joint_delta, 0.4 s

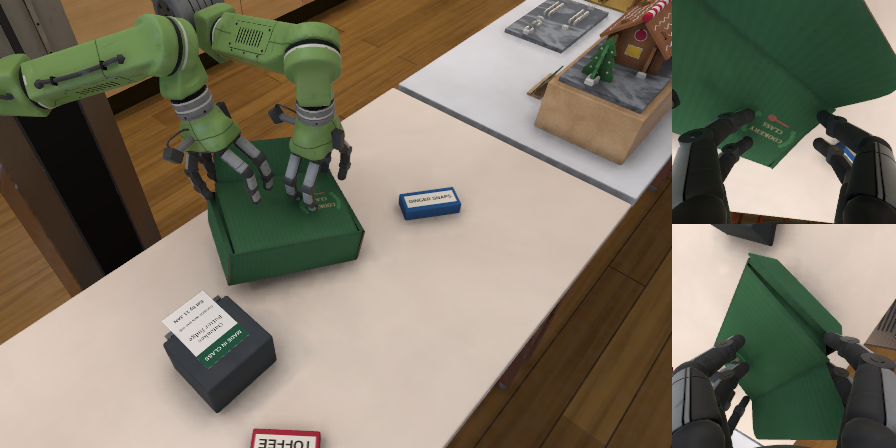R joints -33 -30 64 73 136 110 -10, 445 -6 965, 30 2 -95, -95 -11 -31, 87, tips 19 -51 146, 18 53 147, -18 50 147, -18 -51 147. L joints -13 8 36 58 134 128 55, 544 97 938, 1 1 -100, 2 100 1, 68, tips 19 44 146, 18 -40 145, -18 -45 146, -18 44 146. Torso joints 833. Base. Camera 920 -456 1570, -35 57 -74, 85 52 -1

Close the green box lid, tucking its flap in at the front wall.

R497506499497501500507498i500498500m500496500r500500500 L492520473497512488587516t500499500i500485501m500503500r500498500 B500500500
